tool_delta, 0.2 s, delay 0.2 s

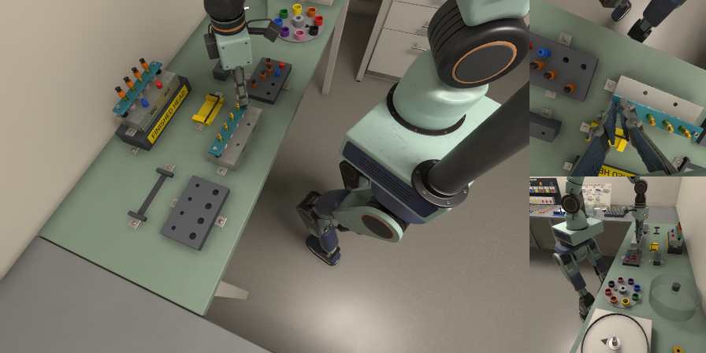R -83 487 462, -1 100 0, 25 0 -97, 8. Camera 1430, -5 90 44, 100 5 0

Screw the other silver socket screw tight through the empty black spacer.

R500500500500500604492
